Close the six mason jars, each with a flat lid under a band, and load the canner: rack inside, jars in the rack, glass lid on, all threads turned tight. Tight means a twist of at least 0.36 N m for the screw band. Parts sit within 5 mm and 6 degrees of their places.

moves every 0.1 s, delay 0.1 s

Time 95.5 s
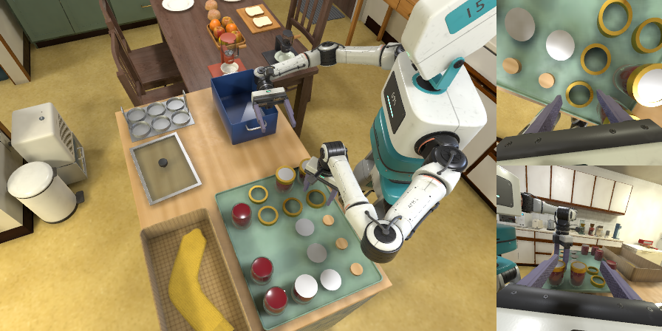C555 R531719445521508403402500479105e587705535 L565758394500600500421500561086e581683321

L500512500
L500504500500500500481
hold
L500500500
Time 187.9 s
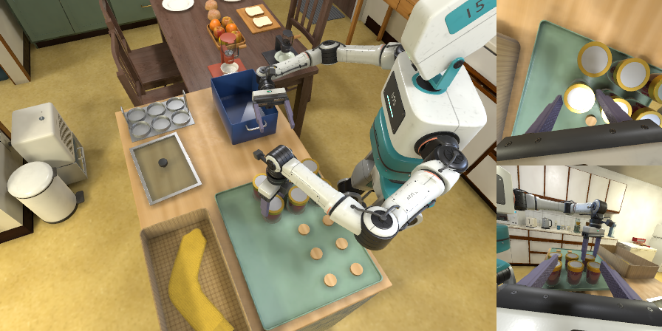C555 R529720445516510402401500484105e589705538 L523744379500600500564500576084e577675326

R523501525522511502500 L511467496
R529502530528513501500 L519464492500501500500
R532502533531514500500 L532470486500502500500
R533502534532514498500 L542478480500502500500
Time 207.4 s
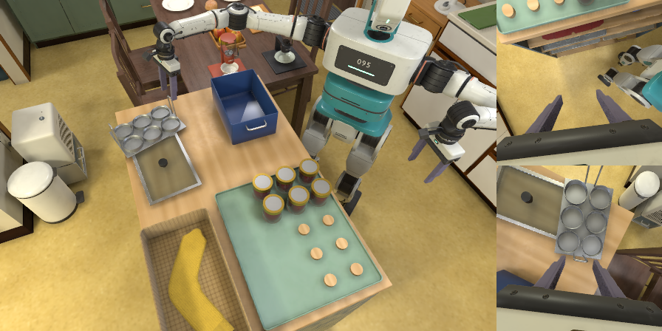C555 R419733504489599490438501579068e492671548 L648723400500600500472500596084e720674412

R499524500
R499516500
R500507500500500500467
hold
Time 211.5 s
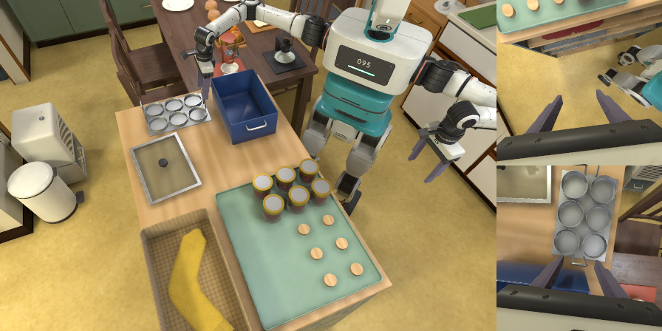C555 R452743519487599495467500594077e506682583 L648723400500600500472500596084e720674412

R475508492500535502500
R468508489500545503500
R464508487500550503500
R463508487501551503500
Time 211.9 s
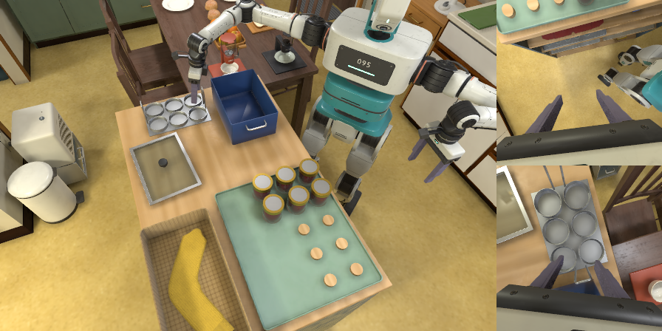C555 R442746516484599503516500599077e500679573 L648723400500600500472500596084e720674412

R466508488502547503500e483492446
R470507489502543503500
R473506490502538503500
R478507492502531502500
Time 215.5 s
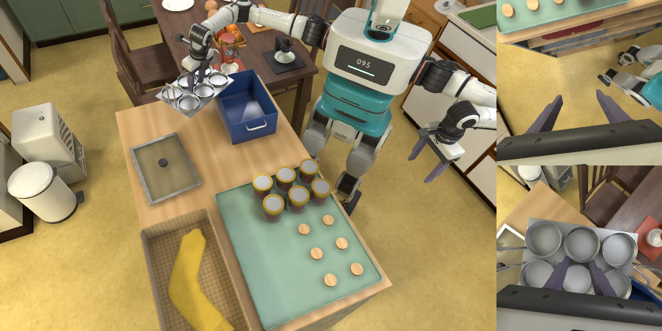C555 R451724507479597512555501584049e496674566 L648723400500600501472500596084e720674411

R569502497500461498500
R567502497501461499500
R563502497501463499500
R552502497501470498500
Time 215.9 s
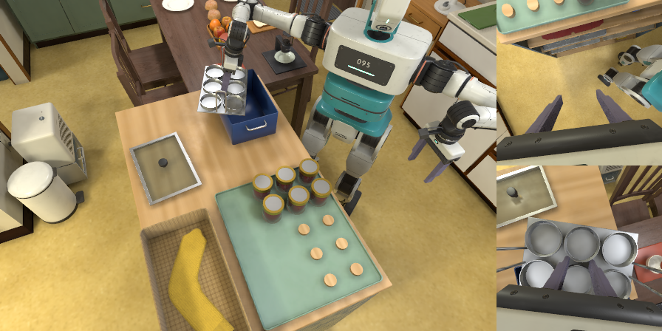C555 R481725506476597499498500600049e503680578 L648723400500600500472500596084e720674411

R536501498500480498500
R518500499500490498500
R506499499500497499500
hold
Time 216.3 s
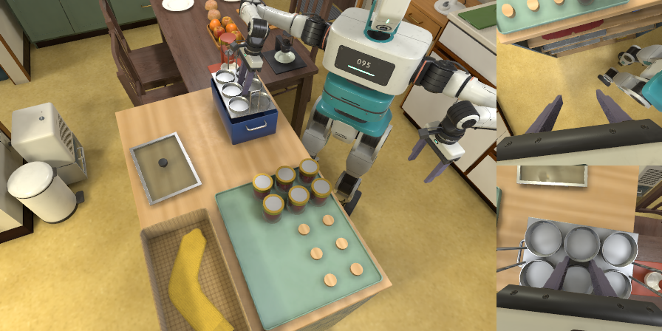C555 R497726505478597492466500594049e505682582 L648723400500600500472500596084e720674411

hold
hold
R500505499500500499500
R500512499501501497500
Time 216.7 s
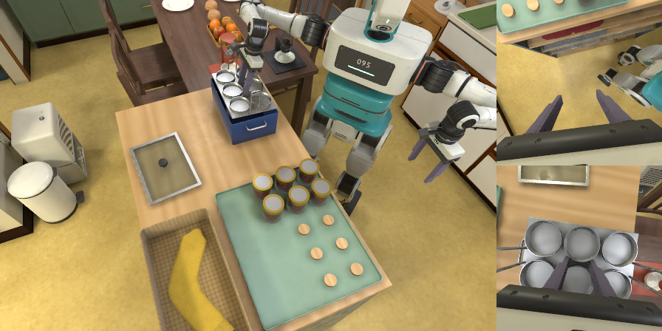C555 R497726505479597492466500594049e505681582 L648723400500600500472500596084e720674411

R500518499
R500523499
R501531500
R501536501
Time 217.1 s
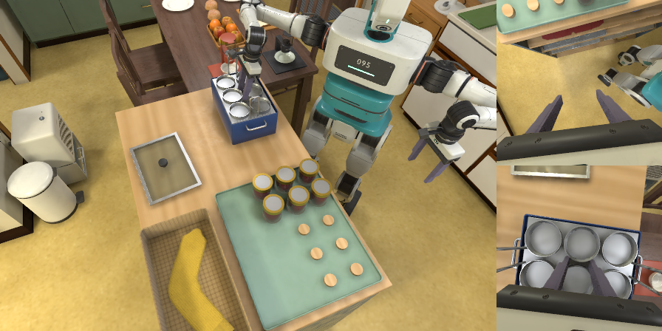C555 R497734504481598494467500594049e505682583 L648723400500600500472500596084e720674411

R500538501
R500537500
R501535500
R501530500
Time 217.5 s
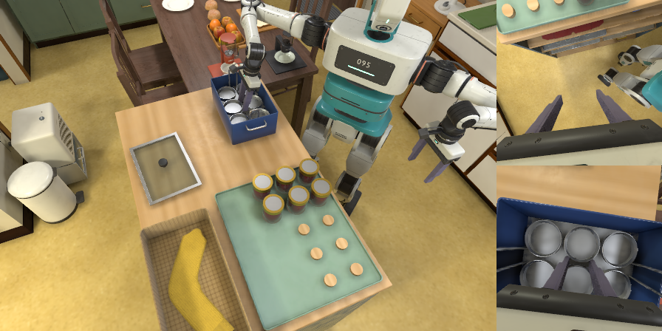C555 R497751505481598494467500594049e506682584 L648723400500600500472500596084e720674412

R500522500
R500514500
R501506500
R500503500
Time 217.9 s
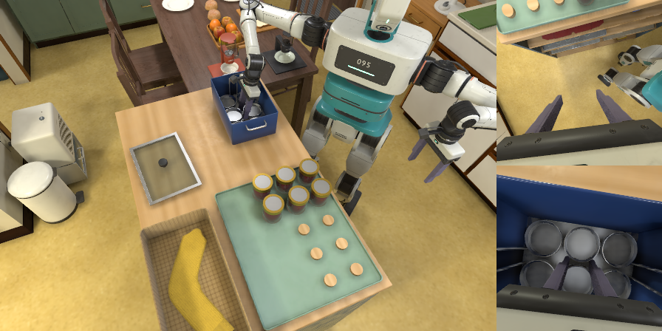C555 R497762504482598494467500594049e506682583 L648723400500600500472500596084e720674411

hold
hold
R500499500500500500500
hold
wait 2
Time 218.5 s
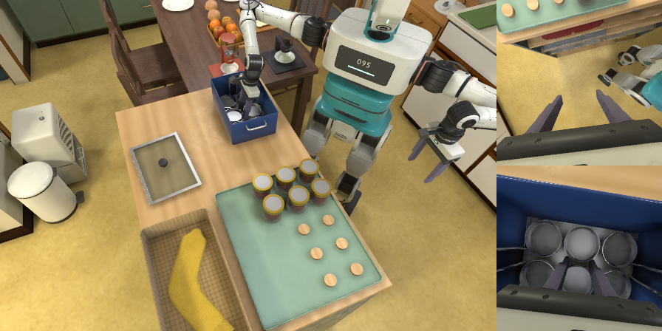C555 R497762504483598494467500594049e505682583 L648723400500600500472500596084e720674412

hold
hold
hold
hold
R500500500500500500524
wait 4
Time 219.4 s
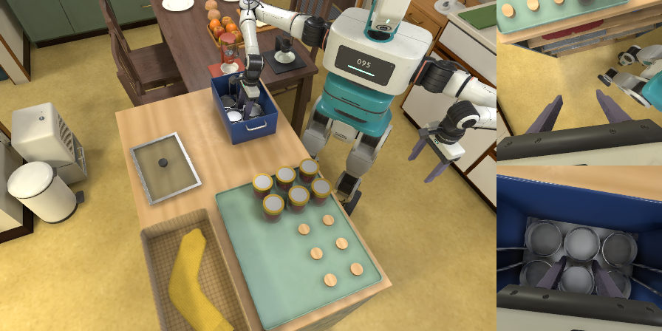C555 R497762504483598494467500594073e505682583 L648723400500600500472500596084e720674411

hold
R500497500
R500488500500500502500
R500476500
R501460500
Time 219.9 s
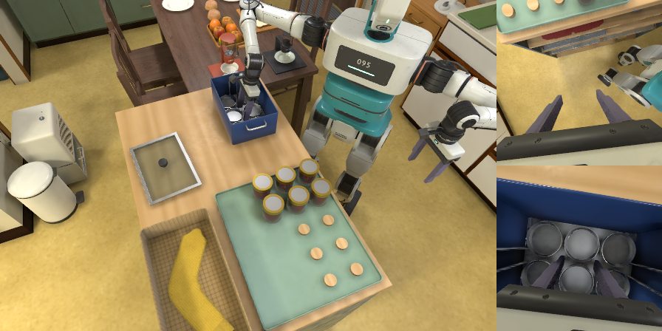C555 R497759504481598494467500594073e506682583 L648723400500600500472500596084e720674411

R501448497500499500500
R505449490500497500500
R509457480500495500500
R514468465500492500500
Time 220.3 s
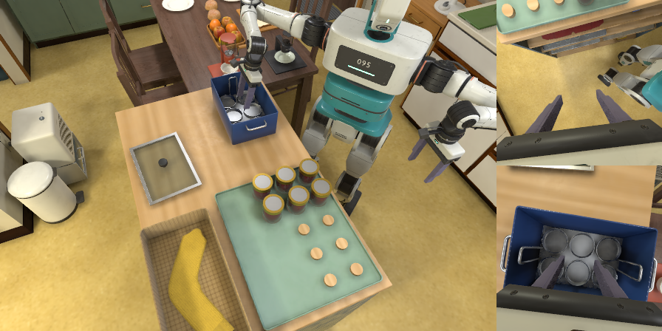C555 R498739503481598492465500594073e505681582 L648723400500600500472500596084e720674411

R519479454500488501514
R522490447500486501500e478480443
R524498444499486501500
R524500442498486501500
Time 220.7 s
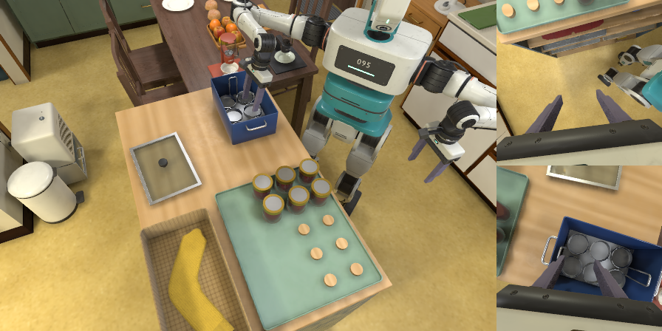C555 R505729484481598490450500587073e495674562 L648723400500600500472500596084e720674411

R524500442498485501500
R524500442498485501500
R524500442498485501500
R524501442498485501500
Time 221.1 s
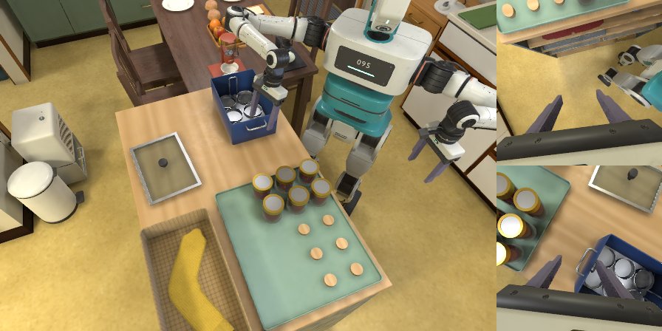C555 R516729459482597484432499574087e492669535 L648723400500600500472500596084e720675411

R524501442498486501500
R524500441497486501500e515495450
R524500441497485501500
R523503443497485501500
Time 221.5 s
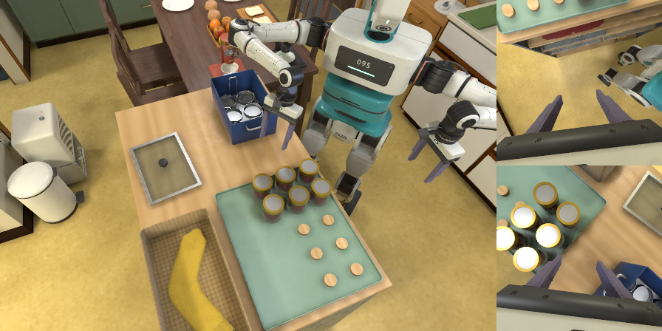C555 R526729433484597479418499557087e496666511 L648723400500600500472500596084e720674411

R521507448497487500500
R515510461498490500500
R509513475498493500500
R503509488
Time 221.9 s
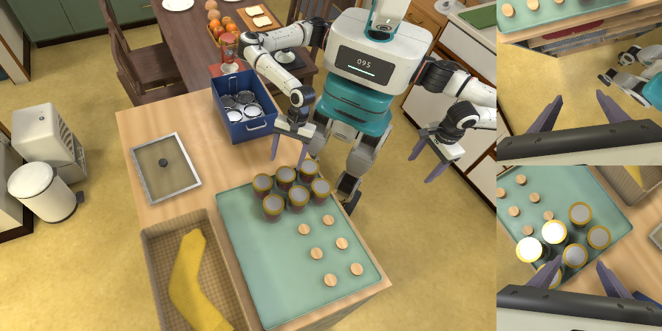C555 R536732412488596475409499541087e505668493 L648723400500600500472500596084e720674411

hold
hold
hold
R499512499
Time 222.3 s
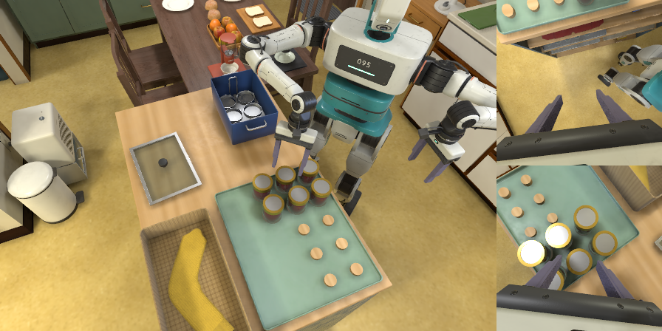C555 R536734409489596473408500538087e506670492 L648723400500600500472500596084e720674412

R499523499
R499526500
R499521500
R500513500
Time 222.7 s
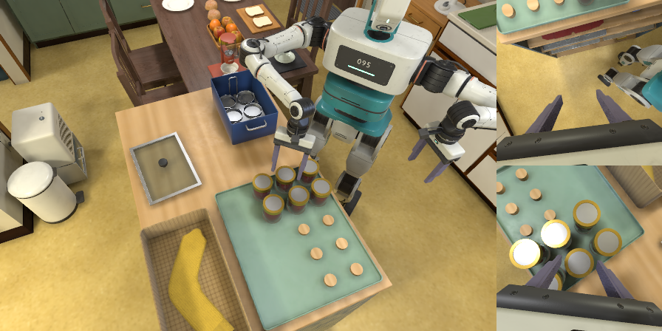C555 R536742409489596473408500538087e506673491 L648723400500600500472500596084e720674412

R500505500499500501478
hold
R500500500500500500500
hold
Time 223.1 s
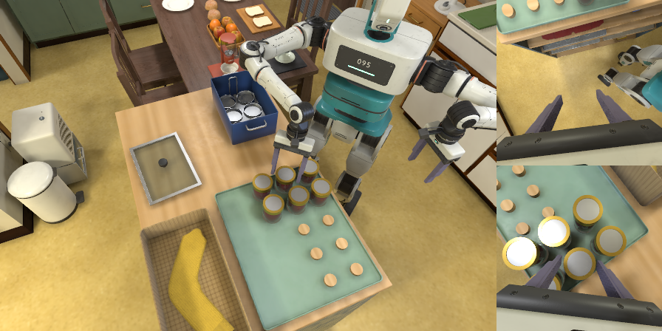C555 R536745409488595472408500538087e505675491 L648723400500600500472500596084e720674412

R500500500
hold
R500498500
R500486500
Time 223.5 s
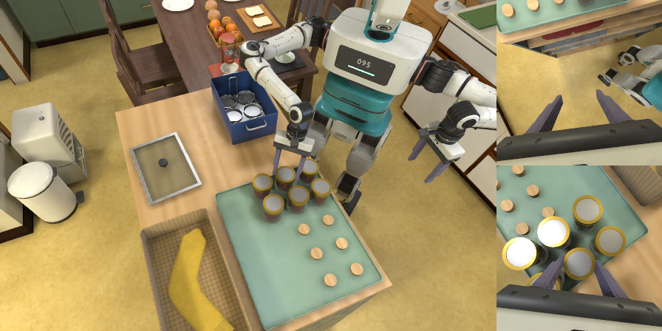C555 R536745409488595473408500538074e505675491 L648723400500600500472500596084e720674412

R500470500
R500451500
R499441503e502470505
R495442510e498470513
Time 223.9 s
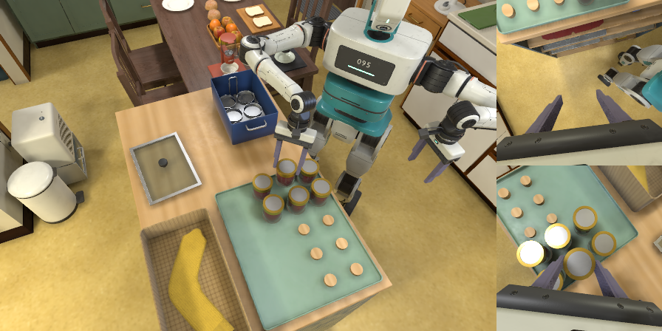C555 R536731409489596473407500538074e506670492 L648723400500600500472500596084e720674412

R488452520500499500500
R479466533500497500500
R473478545500497500500
R469489552500497500500
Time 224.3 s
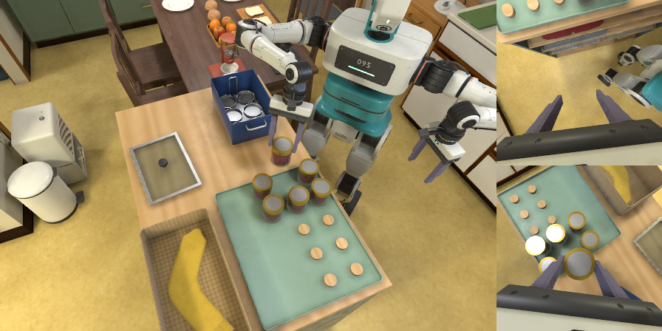C555 R529712420489595472406500535074e502660501 L648723400500600501472499596084e720674411

R467496555500496500500
R466500556500496500500
R466500556501496500500
R466500556501496500500
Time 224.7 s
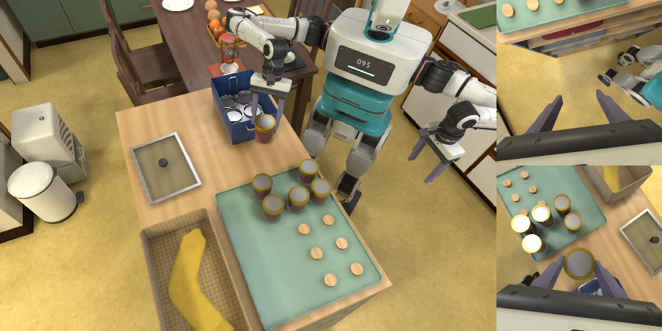C555 R515711444491595471405500530074e493664527 L648723400500600501472499596084e720674412

R466500556501496500500
R466500556501497500500
R468499553501497500500
R474499543500497501500
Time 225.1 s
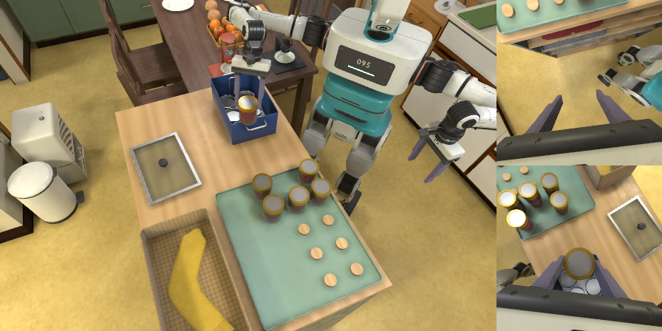C555 R500711468493595471403500524074e493671554 L648723400500600501472499596084e720674412

R482500531500498500500
R490500516501499500500
hold
R500499500
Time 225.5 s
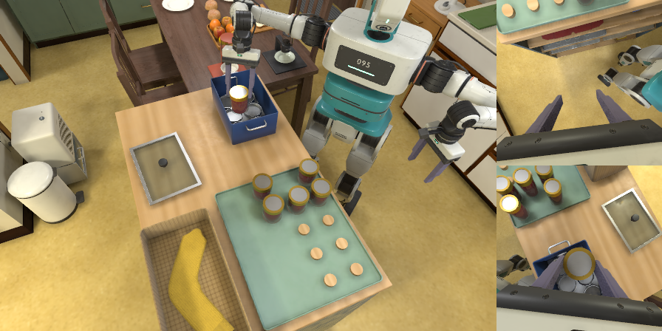C555 R494711480494596471402500522074e497675568 L648723400500600500472500596084e720674412

hold
hold
R500505500
R501513500
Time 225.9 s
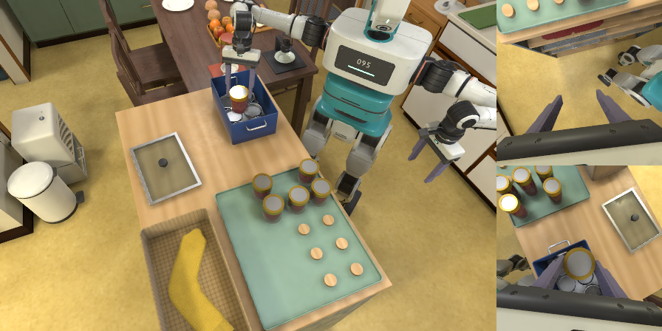C555 R494711480493596472402500522074e497675568 L648723400500600500472500596084e720674411

R501523500
R501531500
R500544500
R500551500
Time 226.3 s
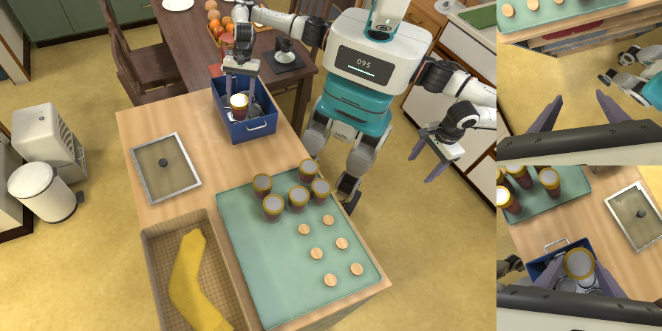C555 R494724479493596471402500522074e498677571 L648723400500600500472500596084e720674411

R500543501
R500530501
R501520501
R501514500
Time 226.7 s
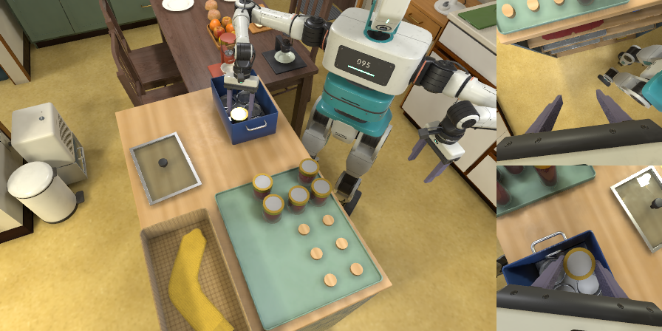C555 R494741479493596471402500522074e500680574 L648723400500600500472500596084e720674411

R500507500
R500503500500500500510
R500501501500500500505
hold
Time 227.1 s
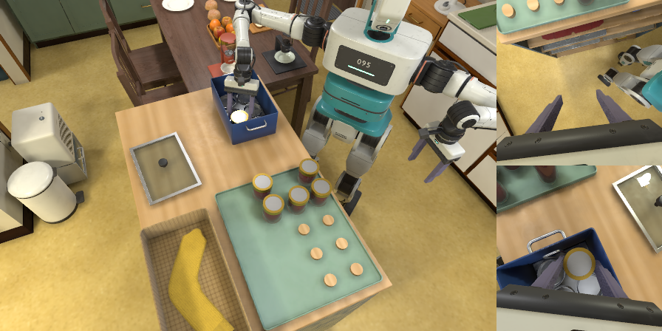C555 R494744479493595471402500522074e500680574 L648723400500600500472500596084e720674411

hold
R500499500
R500487500
R500474499
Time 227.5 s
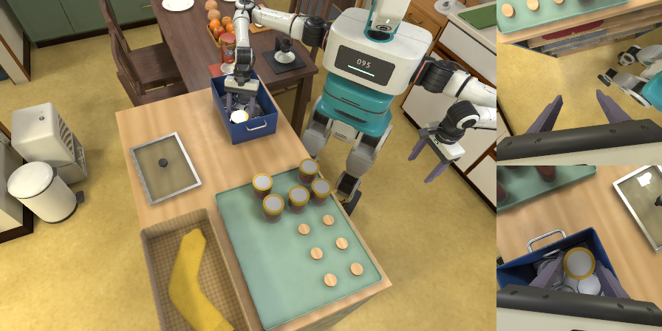C555 R494744480493596471402500522079e500680574 L648723400500600500472500596084e720674411

R501465499
R502462496
R504471485501500500500e491490480 Le500500501
R508484471502500499500
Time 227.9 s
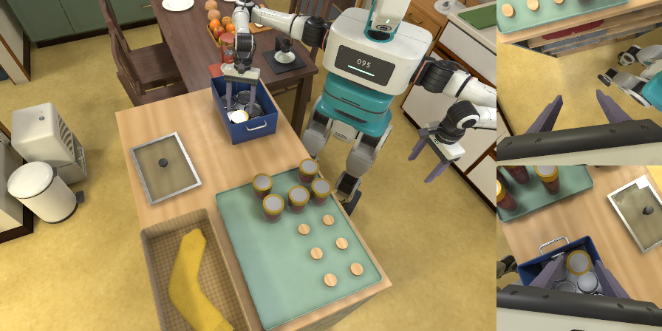C555 R494729478493595471402500522079e499679572 L648723400500600500472500596084e720674411

R511494456503500499500
R515502446503500499508
R516505441502500500500
R516507441502500500500
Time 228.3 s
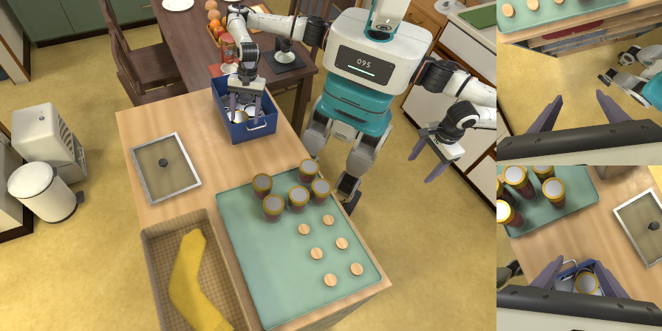C555 R500727458495597475402500522079e492674551 L648723400500600500472500596084e720674411

R516508441502500500500e502493435
R516507440502500500500e509492434
R516507440502500500500
R516507440502500500500
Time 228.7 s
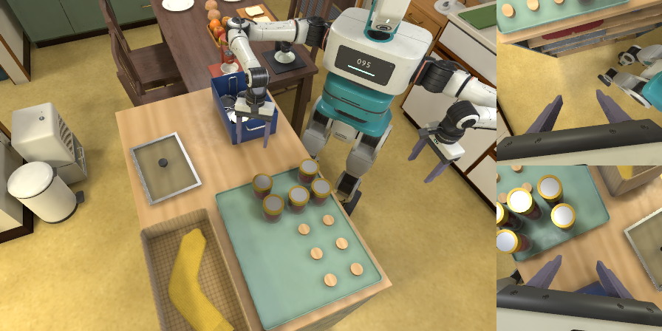C555 R506730432495598480402500522087e493671522 L648723400500600500472500596084e720674411

R516508441502500500500
R515508444501500500500
R512506455501500500500
R508504468
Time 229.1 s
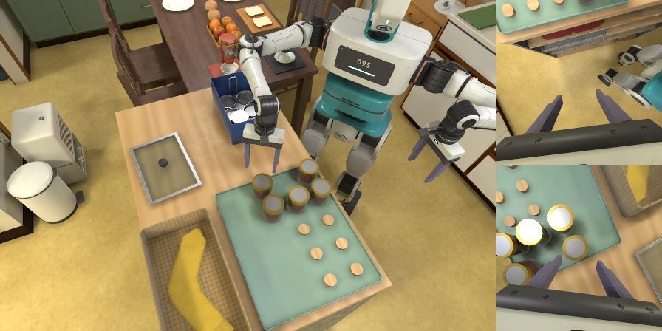C555 R513733407496599485402500522087e504671494 L648723400500600500472500596084e720674411

R503503483
R499501494
hold
hold
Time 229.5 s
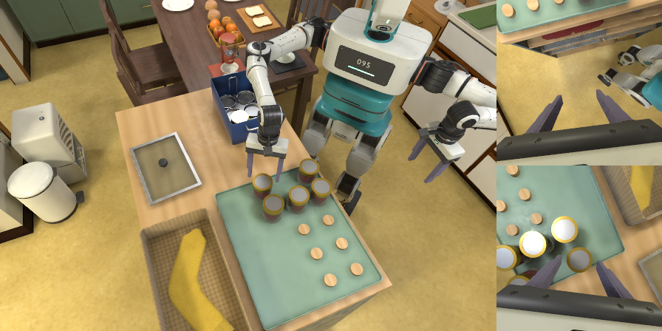C555 R515734401496599485402500522087e511672486 L648723400500600500472500596084e720674411

hold
R500500500
R500507500
R500518500
R499525500
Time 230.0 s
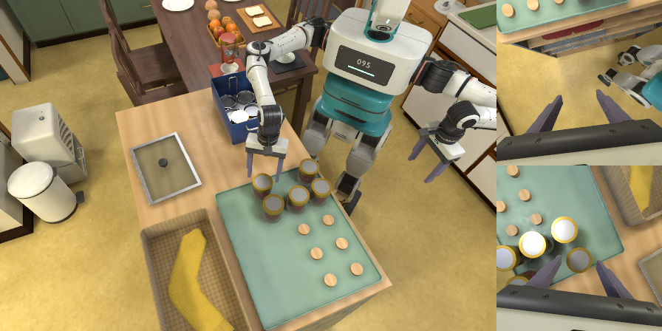C555 R515735401496599484402500522087e510672486 L648723400500600500472500596084e720674411

R499525500
R500518500
R500509500
R500502500500500500478
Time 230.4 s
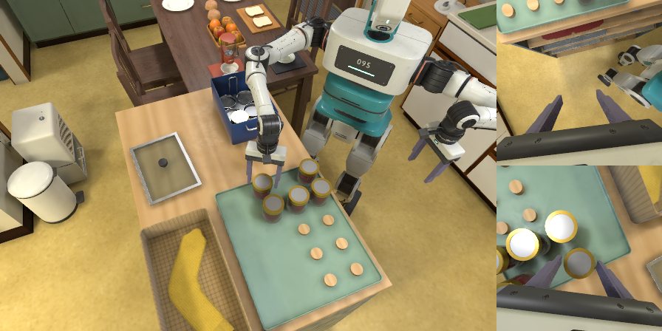C555 R515745401496599484402500522087e510677486 L648723400500600500472500596084e720674411

hold
hold
hold
hold
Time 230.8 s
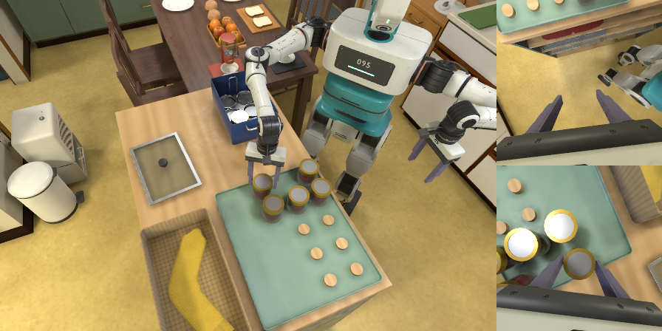C555 R515745401496599484402500522074e510677486 L648723400500600500472500596084e720674411

hold
R500492500
R500479500
R500460499
R501443500
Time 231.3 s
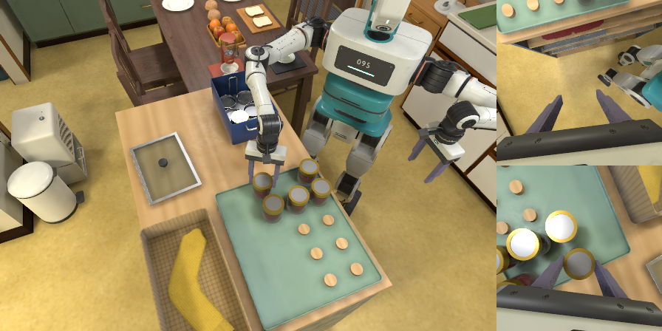C555 R514742401496599485402500522073e510676486 L648723400500600500472500596084e720674411

R499439507
R495446517
R490460531
R486473545500501499500
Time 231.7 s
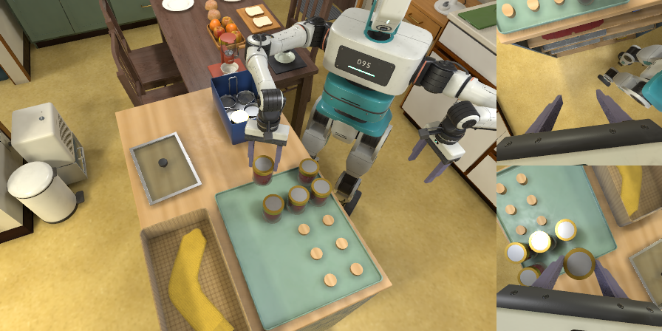C555 R514718404496599485402499522073e510665488 L648723400500600500472500596084e720674411

R483485555
R481494561501502500500e473498556
R481498563
R482499563501501499500
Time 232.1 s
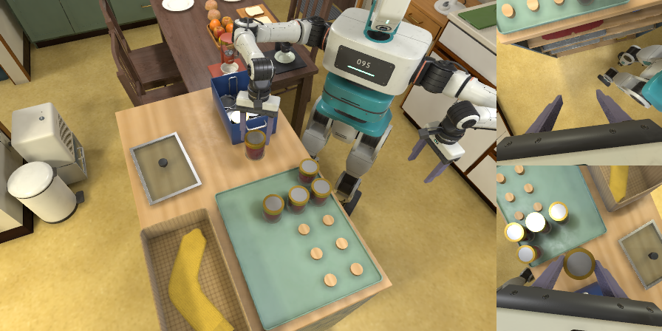C555 R507711427495599484403499524073e498662509 L648723400500600501472499596084e720674411

R481499563501501499500
R481500563501502499500
R481500563
R481500564500501500500
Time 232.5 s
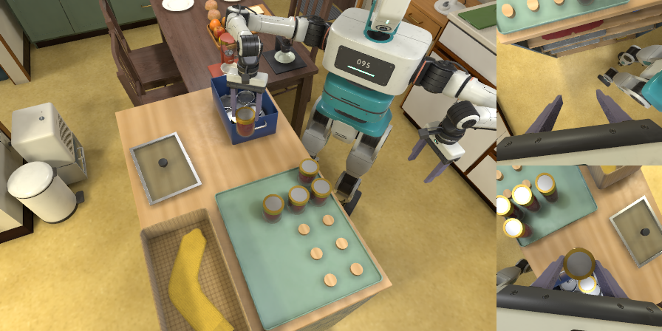C555 R498711454496599484403500526073e492666536 L648723400500600501472499596084e720674411

R481499564
R481499563501502500500
R481499563
R481499563
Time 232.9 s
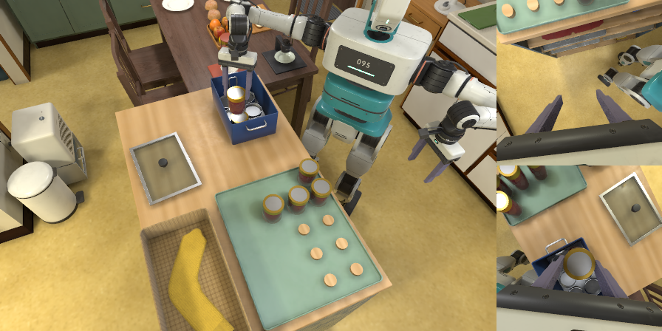C555 R490711482495599484404500528073e495673562 L648723400500600501472499596084e720674411

R481500563500501500500
R481500562500502500500
R484499555
R488499542501501500500e517512520
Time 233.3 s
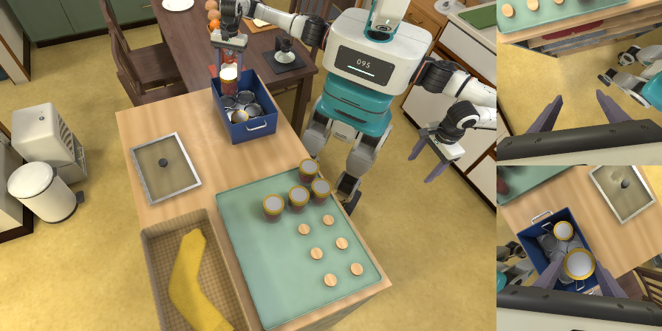C555 R482711509495599484404500529073e506681583 L648723400500600501472500596084e720674411

R492499527e509508510
R496499511e503504503
R499499502
hold
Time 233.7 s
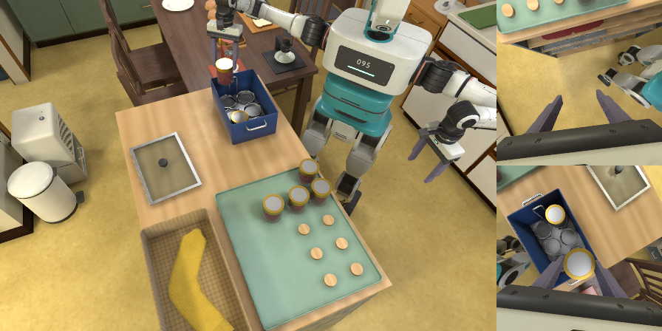C555 R478711522495599485405500530073e511684589 L648723400500600500472500596084e720675411

hold
R500506500
R500514501
R501522501
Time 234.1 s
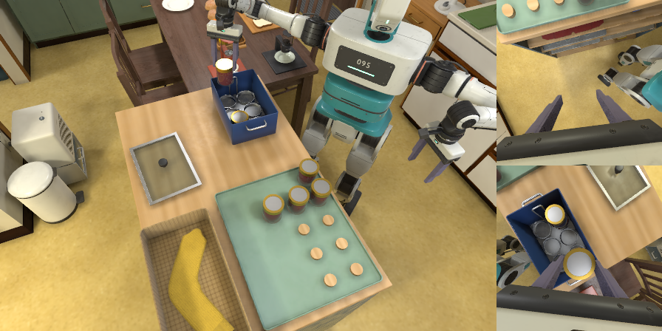C555 R478712522495599485405500530073e511685589 L648723400500600500472500596084e720674411

R500530500
R500543500
R500551501e514508512
R501544501500500499500
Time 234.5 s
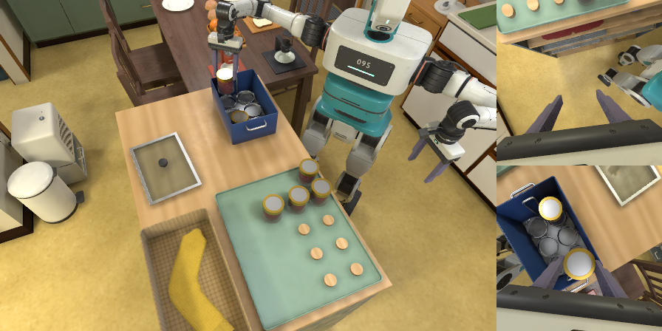C555 R478727522495599485405499530073e516686594 L648723400500600500472500596084e720674411

R501530500
R501520500
R500514500
R500507500
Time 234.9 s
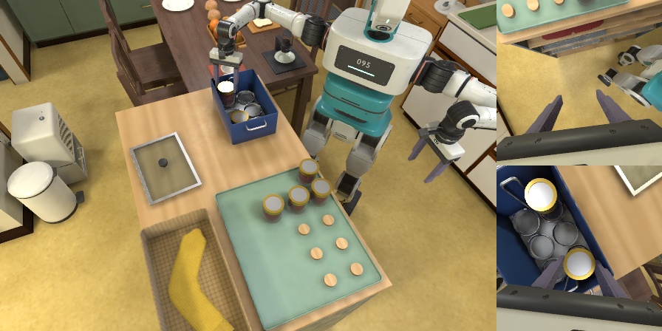C555 R478742522495599485405500530073e519688596 L648723400500600500472500596084e720674411

R500503500500500500510
R501502500500500500505
hold
hold
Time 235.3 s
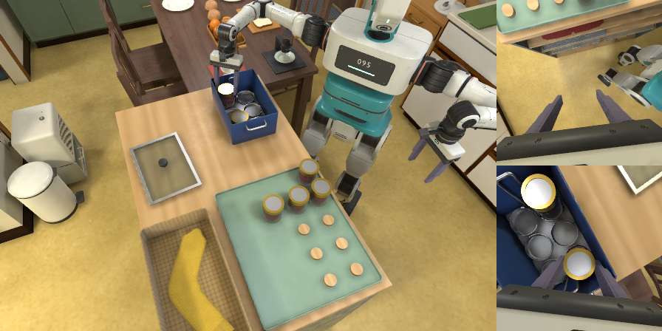C555 R478744522495599485405500530073e519687597 L648723400500600500472500596084e720674411

hold
hold
hold
hold
